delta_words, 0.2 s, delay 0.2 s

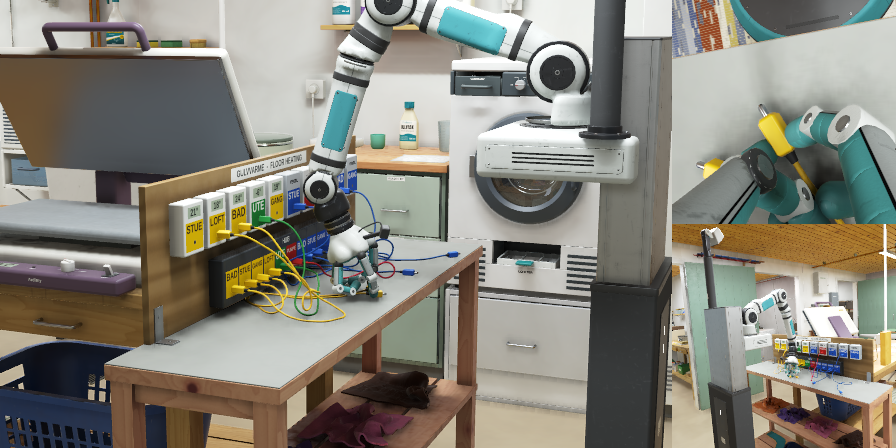R 75 549 2217, 43 90 2, -90 43 -6, 39, tips 0 28 101, 12 -2 143, 16 22 108, -16 22 108, -13 -2 143. Base. Camera 562, 0 18 98, 100 0 0

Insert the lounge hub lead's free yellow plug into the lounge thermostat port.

R right 0 close 1t500500500i483502489m500500500r500500499l517500489 B500500500
